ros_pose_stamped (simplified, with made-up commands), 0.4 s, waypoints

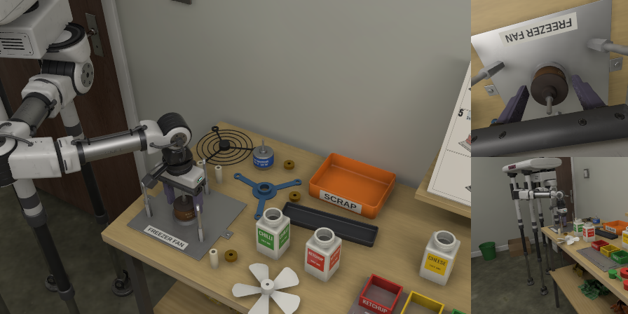R 564 -199 44, 0 0 -100, -92 40 0, 72. Base. Camera 883 -1124 998, -15 75 -64, 99 16 -5
pose: {position: {x: 0.5643, y: -0.1993, z: 0.0437}, orientation: {x: -0.550, y: 0.835, z: -0.002, w: 0.001}}
gripper: {position: 0.0723}
base: {forward: 0.0000, left: 0.0000, turn_left: 0.000}

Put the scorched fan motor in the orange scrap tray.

pose: {position: {x: 0.5646, y: -0.1993, z: 0.0431}, orientation: {x: -0.551, y: 0.835, z: -0.002, w: 0.000}}
gripper: {position: 0.0448}
base: {forward: -0.0001, left: 0.0000, turn_left: 0.000}
